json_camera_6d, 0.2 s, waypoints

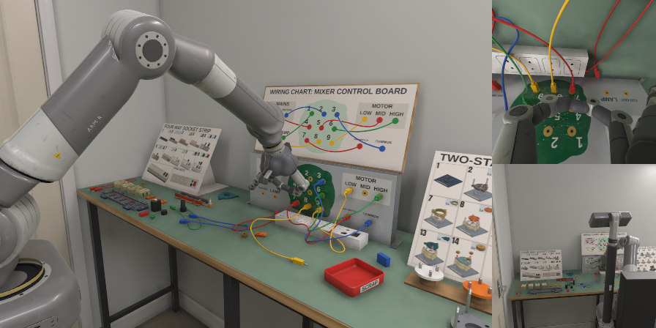R 138 88 1030, 32 74 60, -77 -17 62, 0, tips 0 -15 159, 30 126 155, 0 3 154, -30 128 154. Base. Camera 416, -1 -98 -22
{"arm": {"position": [0.138, 0.088, 1.030], "rotation": [-0.556, 0.655, -0.512, -0.768, -0.171, 0.617], "gripper": 0.000, "thumb": [0.000, -0.015, 0.159], "index": [0.030, 0.126, 0.155], "middle": [0.000, 0.003, 0.154], "ring": [-0.030, 0.128, 0.154]}, "base": [0.000, 0.000, 0.000]}

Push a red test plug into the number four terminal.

{"arm": {"position": [0.137, 0.088, 1.030], "rotation": [-0.557, 0.654, -0.512, -0.768, -0.171, 0.617], "gripper": 0.000, "thumb": [0.000, -0.013, 0.157], "index": [0.030, 0.124, 0.156], "middle": [0.000, 0.000, 0.154], "ring": [-0.030, 0.126, 0.156]}, "base": [0.000, 0.000, 0.000]}
